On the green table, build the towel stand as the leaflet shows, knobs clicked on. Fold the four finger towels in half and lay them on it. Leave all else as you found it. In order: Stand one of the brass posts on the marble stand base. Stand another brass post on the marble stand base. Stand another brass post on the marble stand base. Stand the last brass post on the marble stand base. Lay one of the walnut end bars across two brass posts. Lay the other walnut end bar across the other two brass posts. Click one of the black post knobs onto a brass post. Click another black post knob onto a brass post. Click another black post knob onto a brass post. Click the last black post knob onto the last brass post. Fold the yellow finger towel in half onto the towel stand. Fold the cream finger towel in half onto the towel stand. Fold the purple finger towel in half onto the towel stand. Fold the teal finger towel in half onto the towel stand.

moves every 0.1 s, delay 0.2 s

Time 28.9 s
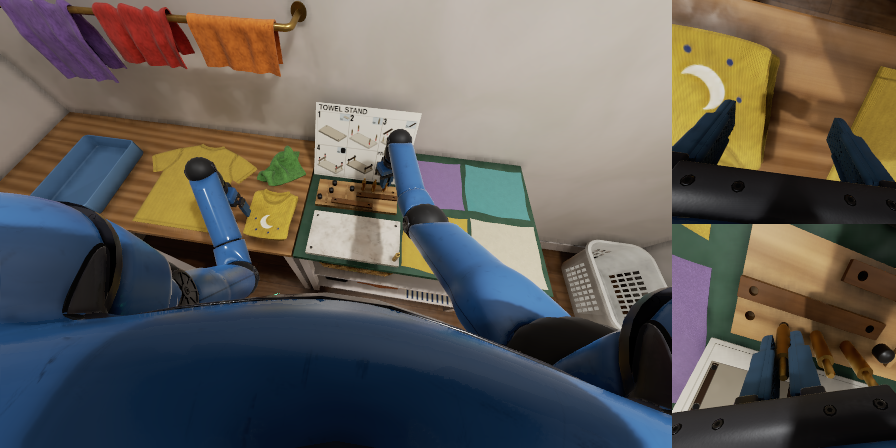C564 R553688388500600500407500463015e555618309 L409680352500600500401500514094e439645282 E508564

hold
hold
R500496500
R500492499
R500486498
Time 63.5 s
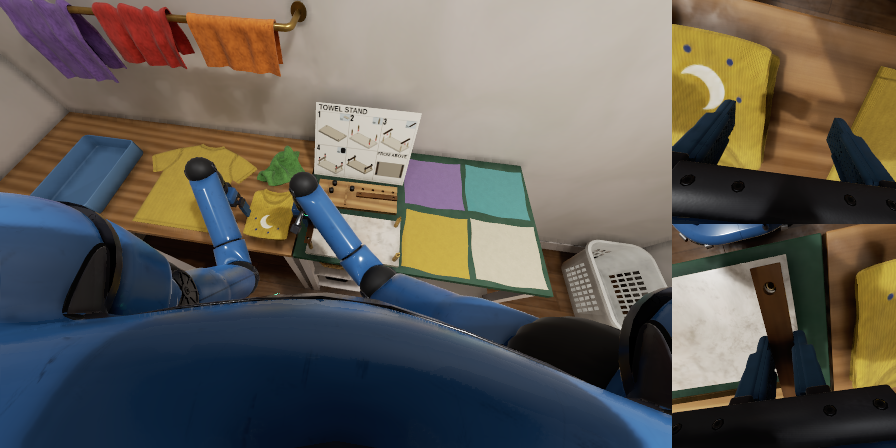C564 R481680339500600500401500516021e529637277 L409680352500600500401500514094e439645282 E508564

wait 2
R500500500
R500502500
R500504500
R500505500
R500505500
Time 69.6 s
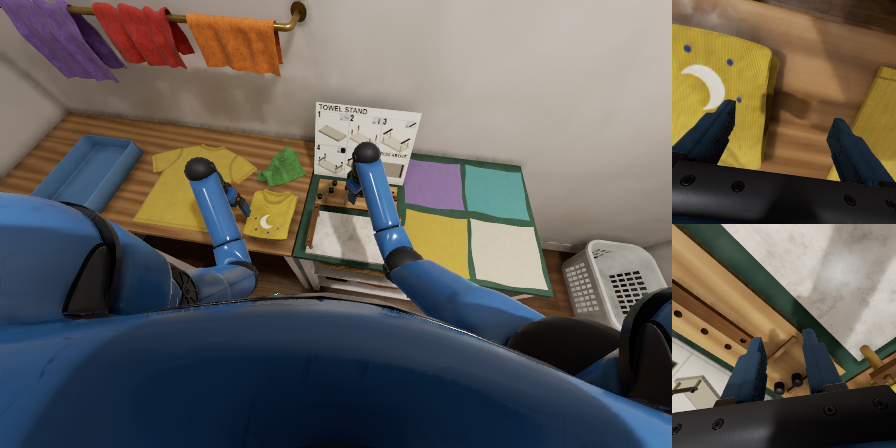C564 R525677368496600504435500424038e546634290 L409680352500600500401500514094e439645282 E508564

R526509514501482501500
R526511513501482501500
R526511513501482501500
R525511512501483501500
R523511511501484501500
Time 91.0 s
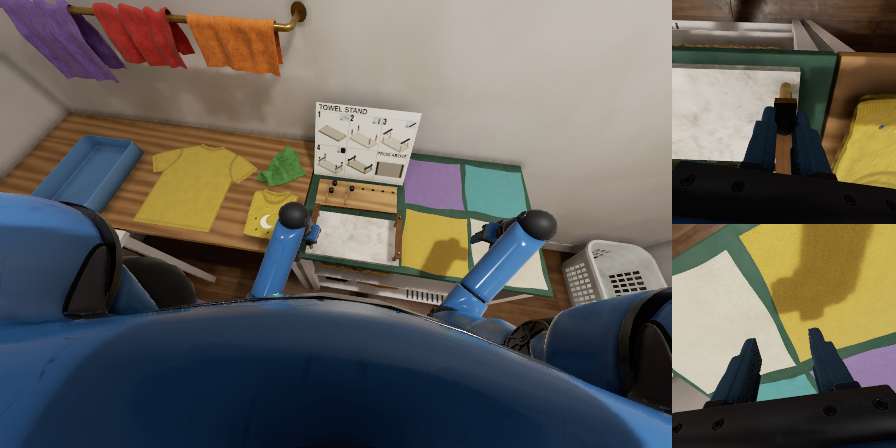C564 R625675319508598518408500540049e570647254 L479681326505599514405500532019e447649248 E508564

hold
L500500501500500500500
L500500500
hold
hold
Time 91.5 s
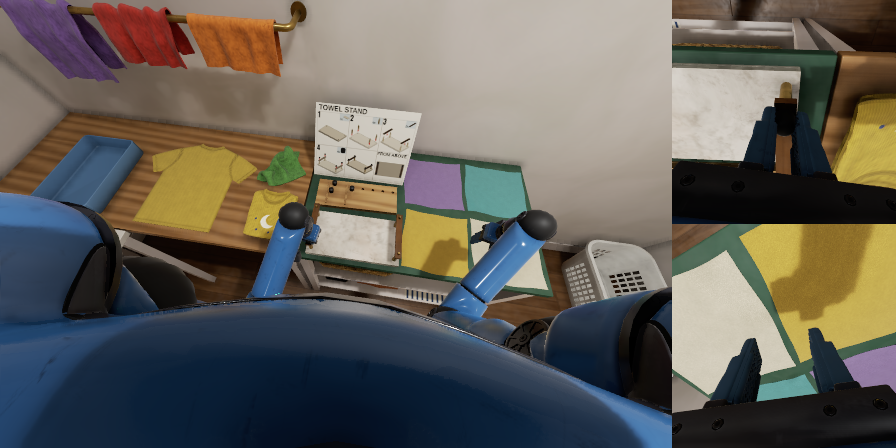C564 R625675319508598518408500540049e570647254 L479681325505599514405500532019e447649247 E508564

hold
hold
L499500500499500500500
L499499500
L500498500
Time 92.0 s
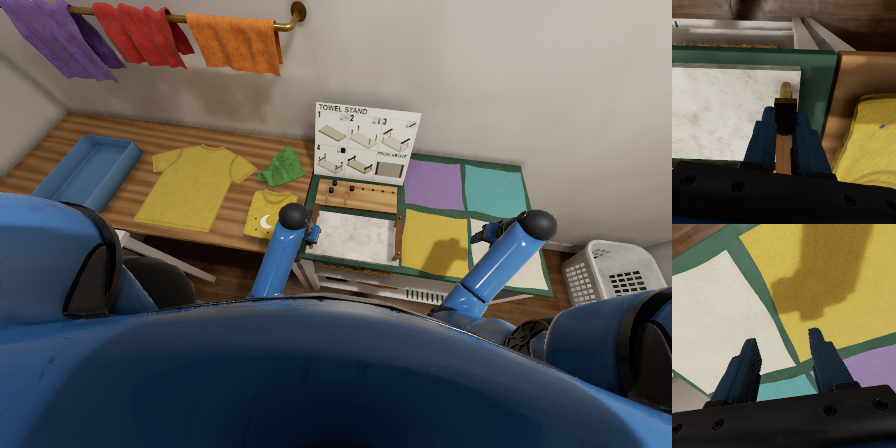C564 R625675319508598518408500540049e570647254 L479681325505599514405501532019e447649247 E508564

L500497499
L500497499
L500498500
hold
hold
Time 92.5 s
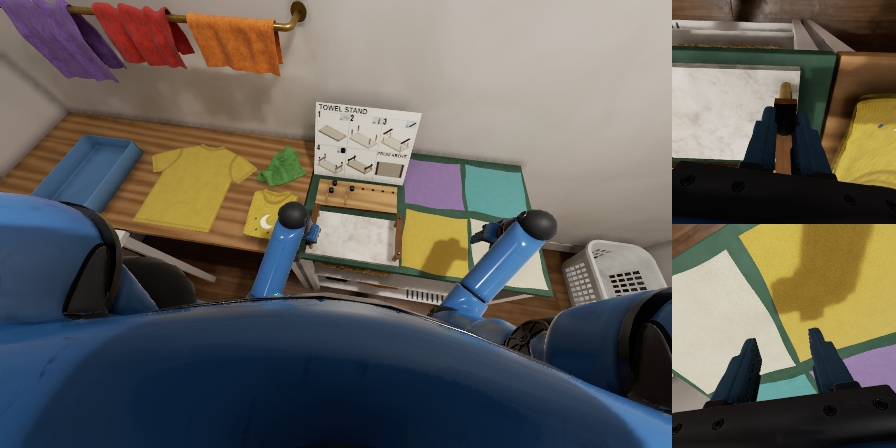C564 R625675319508598518408500540049e570647254 L479681325505599513405501532019e447649248 E508564

hold
L500500500
L500502500
L500504499
L500504499
L500504500
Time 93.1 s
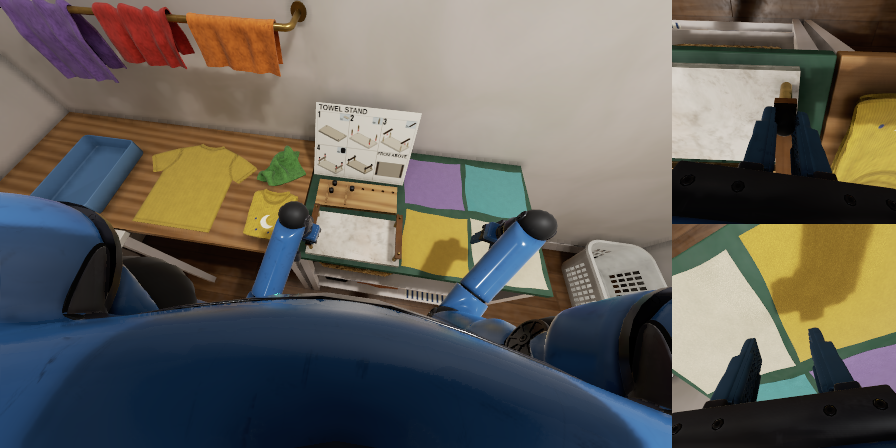C564 R625675319508598518408500540049e570647254 L479681325505599513405501532019e447649247 E508564

L500506500
L500507500
L500500501
hold
hold
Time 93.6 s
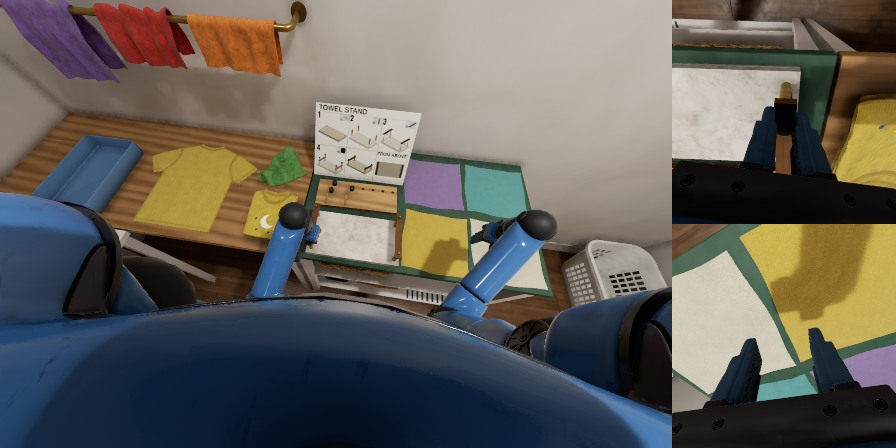C564 R625675319508598518408500540049e570647254 L479681326505599514405500532019e447649248 E508564

hold
hold
hold
L500500499500500500513
hold
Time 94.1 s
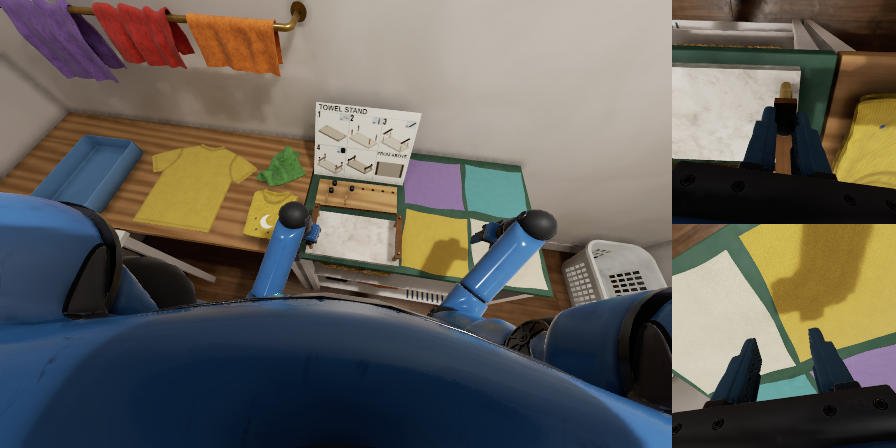C564 R625675319508598518408500540049e570647254 L479681326505599513405501532019e447649248 E508564

hold
hold
hold
L499500500
hold
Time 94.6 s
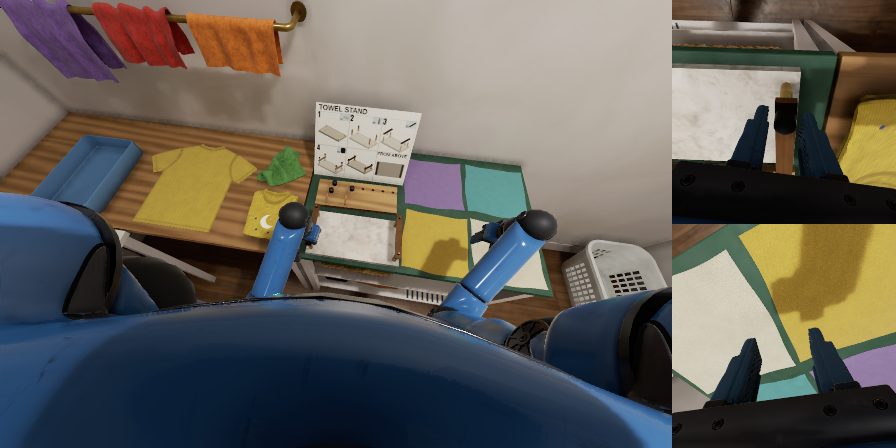C564 R625675319508598518408500540049e570647254 L479682325505599513405501532032e447649247 E508564

L500500500
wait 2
L500496501
L501491502500500501500
L502487507
L504486515
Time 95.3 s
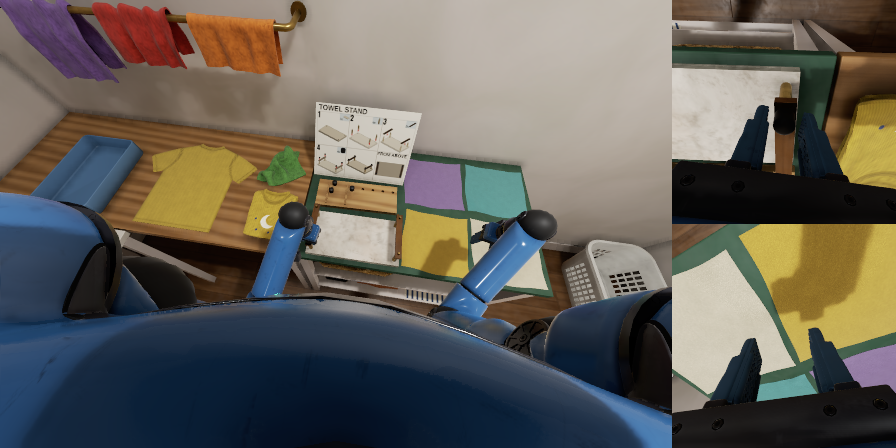C564 R625675319508598518408500540049e570647254 L479680326505599513405500532032e448649249 E508564

L508491527499499501500
L511498537498499501500
L513500541498499500500
L513500542498499500500
L513500542499499501500
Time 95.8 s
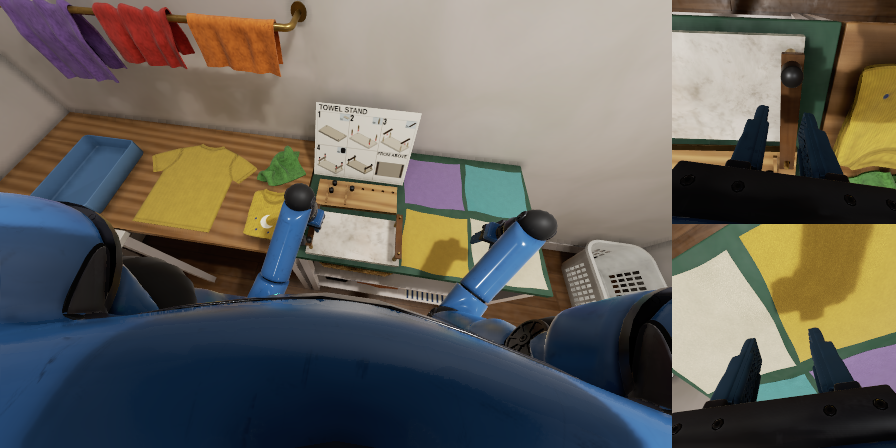C564 R625675319508598518408500540049e570647254 L483676339503599511405500531032e455648267 E508564

L513500542499499501500
L513499541499499500500
L512500541499499500500
L512504540
L511508539499500500500
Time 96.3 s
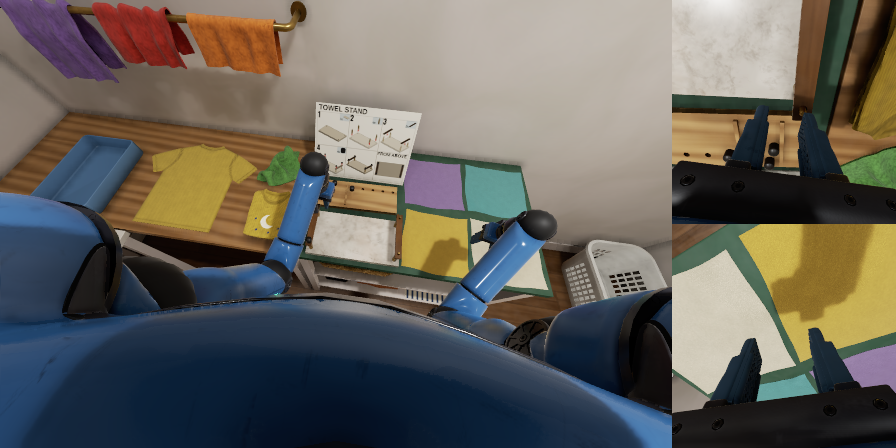C564 R625675319508598518408500540049e570647254 L491676363502600508404500529032e463642289 E508564

L510516536
L508522532
L506523527
L505520521
L504514514
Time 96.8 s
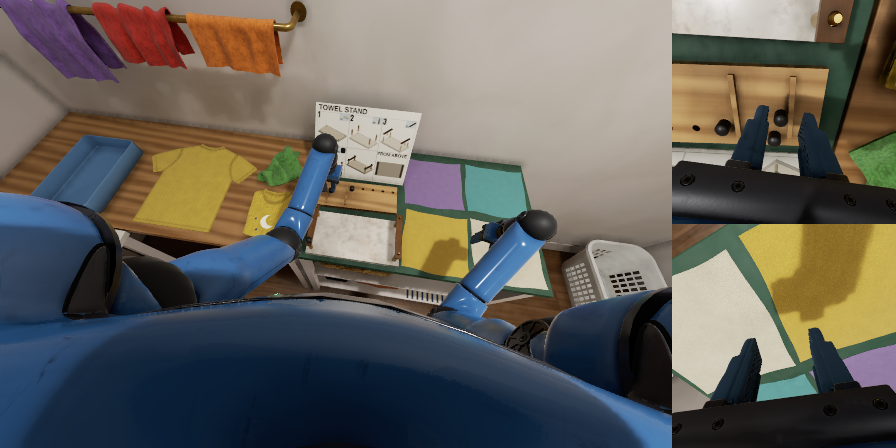C564 R625675319508598518408500540049e570647254 L496685383502600506404500529032e469632306 E508564

L502508508
L501503503
L500501501
hold
hold
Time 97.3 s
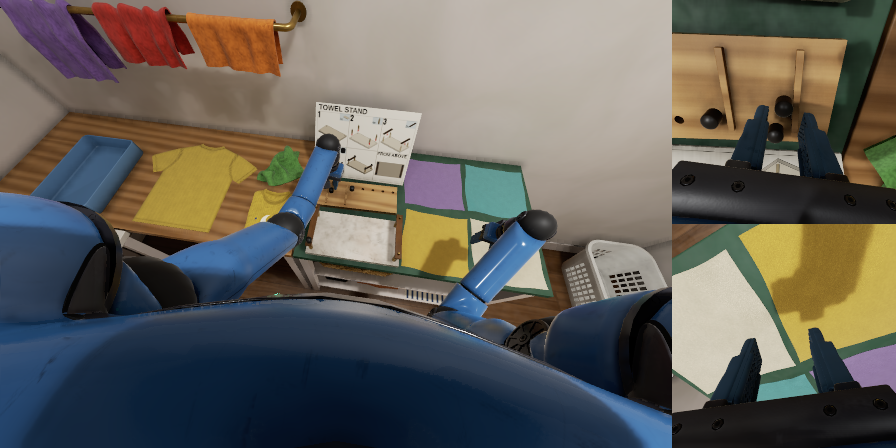C564 R625675319508598518408500540049e570647254 L498690389502600506404500529032e470629310 E508564

L500504500
L500509500
L500512500
L500513500501499500500
L500512499
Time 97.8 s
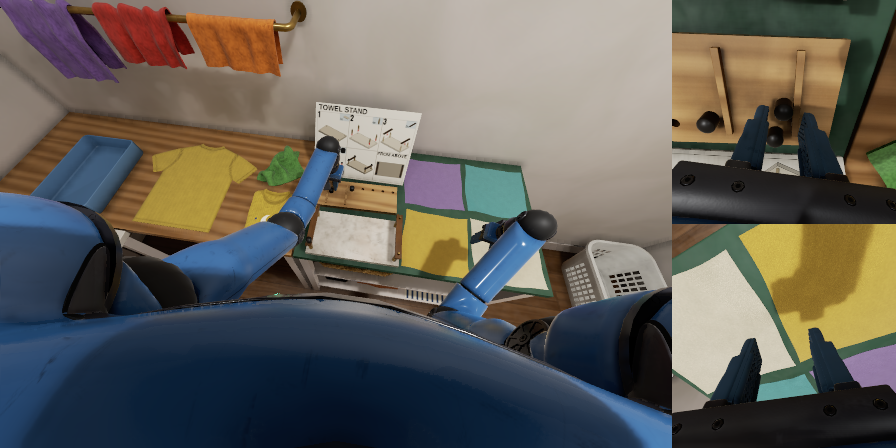C564 R625675319508598518408500540049e570647254 L498694389502600506404500529032e470628310 E508564

L500509499
L500505500
hold
hold
hold
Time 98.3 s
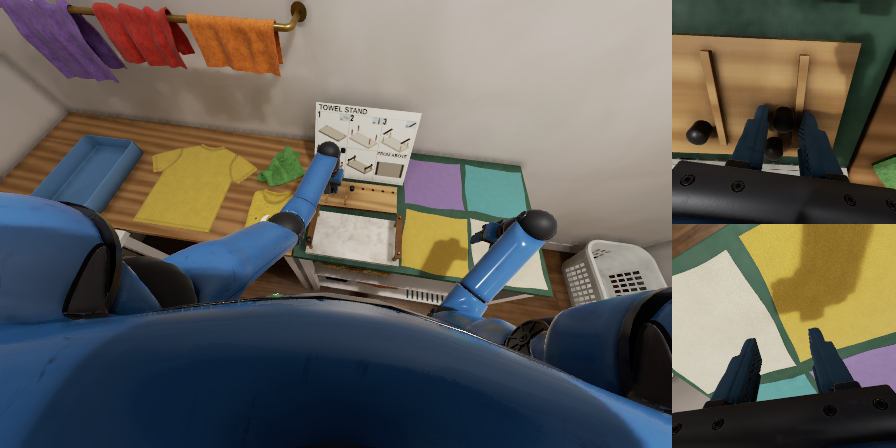C564 R625675319508598518408500540049e570647254 L498697389502600507404500528032e470628310 E508564

L500502500500500500468
hold
hold
hold
hold
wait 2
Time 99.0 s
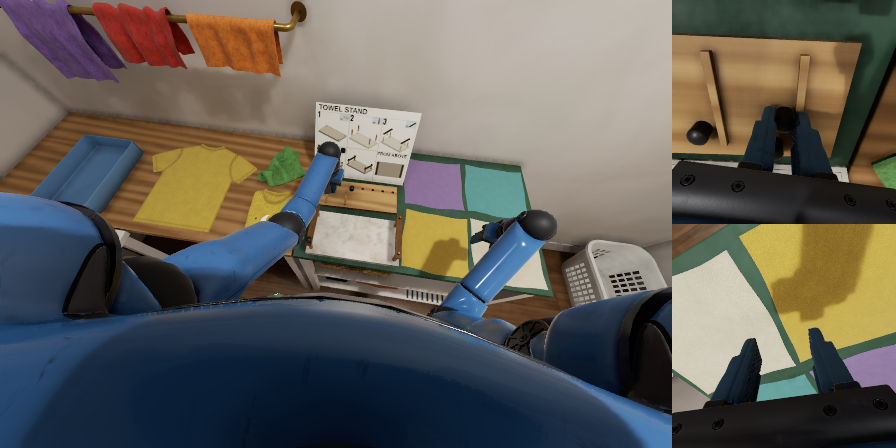C564 R625675319508598518408500540049e570647254 L498697389501600507404499528020e470628310 E508564

hold
L500497500
L500491499
L499480499
L498472497
L495470491
L493472484
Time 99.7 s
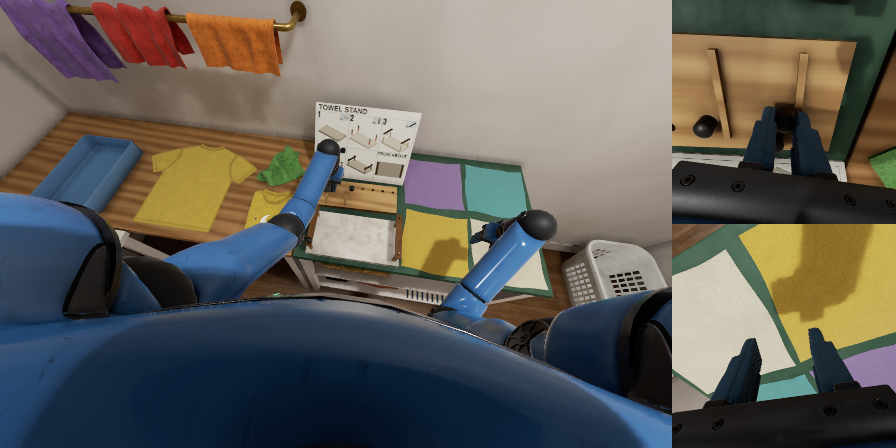C564 R625675319508598518408500540049e570647254 L497689388502600508404500528020e469630308 E508564

L490475480
L488479476
L487487472499500500500
L486494470
L485499470499501500500
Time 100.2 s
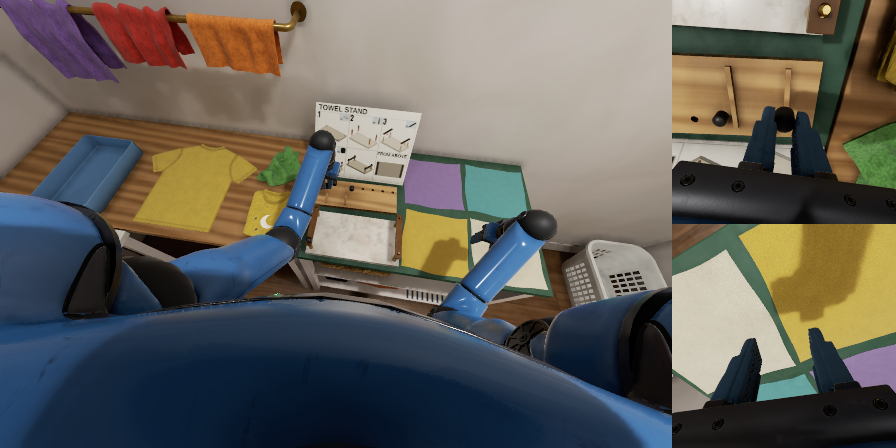C564 R625675319508598518408500540049e570647254 L493677378502600508404500528020e465637298 E508564

L486501471
L490501478499500500500
L494500487
L498500495499500500500
hold
